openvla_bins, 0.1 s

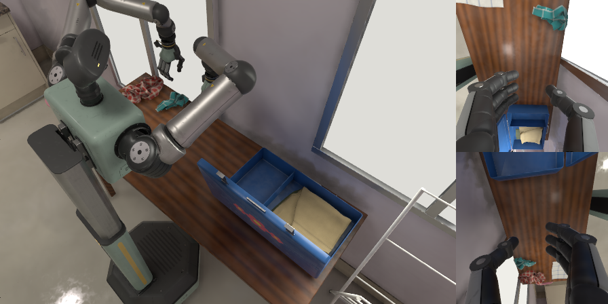R -60 -198 1449, 0 60 80, -70 57 -43, 45, tips 0 -32 145, 23 31 146, 0 31 146, -23 31 146. L -251 -367 1569, 1 60 80, 71 -57 42, 46, tips 0 32 145, 23 -31 147, 0 -31 147, -23 -31 147. Base. Camera 1452, 0 -60 -80

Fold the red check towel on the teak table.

128 128 128 128 128 128 90 128 128 128 128 128 128 128 128 128 128 128 128 128 128 128 128 128 128 91 128 128 128 128 128 128 128 128 128 128 128 128 123 152 129
